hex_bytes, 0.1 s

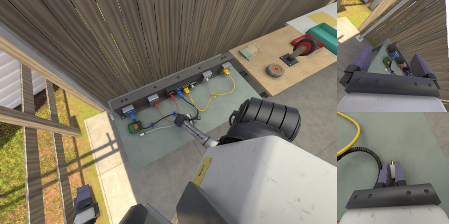R 204 875 260, 69 70 17, 24 0 -97, 13. L -361 557 -151, -52 24 82, 49 -70 52, 94. Base. Head -57 69. Camera 898, 0 93 36, 100 0 0

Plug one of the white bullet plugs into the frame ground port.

87780078C800800800FFF800800800800800800000800800800800800
